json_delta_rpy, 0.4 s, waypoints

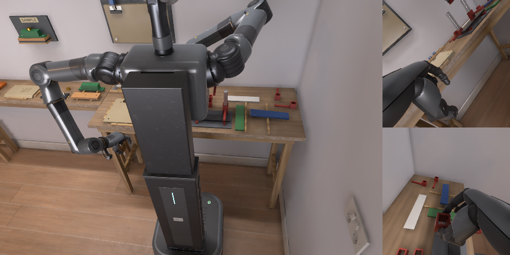R 407 -154 1022, 41 -4 -91, -28 -96 -8, 13, tips 16 25 123, 25 64 125, 6 45 64, -14 43 57. L 102 304 823, 30 -7 -95, -86 41 -30, 32, tips 17 -13 123, 26 -79 125, 6 -44 75, -13 -40 67. Base. Camera -735 -212 1772, 72 13 -68, 11 -99 -7

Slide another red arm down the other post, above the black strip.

{"right": {"position": {"x": -37.4, "y": 81.2, "z": -9.0}, "rotation": {"roll": 0.7, "pitch": -0.2, "yaw": -0.5}, "grip": 0.00, "thumb": {"thumb_x": 7.0, "thumb_y": 22.0, "thumb_z": -7.0}, "index": {"index_x": -2.0, "index_y": -21.9, "index_z": -8.4}, "middle": {"middle_x": 0.0, "middle_y": 0.1, "middle_z": 0.0}, "ring": {"ring_x": 0.1, "ring_y": 0.1, "ring_z": 0.0}}, "left": {"position": {"x": 0.0, "y": 0.0, "z": 0.2}, "thumb": {"thumb_x": -0.1, "thumb_y": 0.1, "thumb_z": 0.5}, "index": {"index_x": 0.0, "index_y": -0.5, "index_z": 0.0}, "middle": {"middle_x": 0.0, "middle_y": 0.0, "middle_z": 0.1}, "ring": {"ring_x": -0.2, "ring_y": 0.0, "ring_z": -0.6}}}
